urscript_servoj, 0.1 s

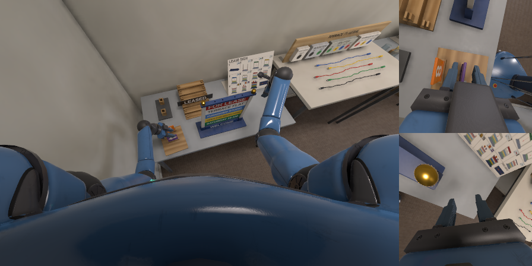R joints 20 34 76 0 -85 99, 676 -439 331, 39 -15 -91, 79 -45 41, 46. L joints 13 5 79 35 -82 -88, 498 180 133, 19 -54 -82, -94 -33 0, 36. Torso joints 776. Base. Camera 92 -2 980, 43 -1 -90, -3 -100 0
servoj([0.3573, 0.5897, 1.3340, -0.0031, -1.4915, 1.7221]) # right
rq_move(130) # right
servoj([0.2211, 0.0947, 1.3859, 0.6109, -1.4290, -1.5291]) # left
rq_move(158) # left
set_torso([0.776])
set_base([0.000, 0.000, 0.0000])

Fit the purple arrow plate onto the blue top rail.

servoj([0.3576, 0.5954, 1.3506, -0.0029, -1.5140, 1.7218]) # right
servoj([0.2197, 0.0893, 1.4181, 0.6085, -1.4495, -1.5127]) # left
set_torso([0.762])
set_base([0.000, 0.000, -0.0001])
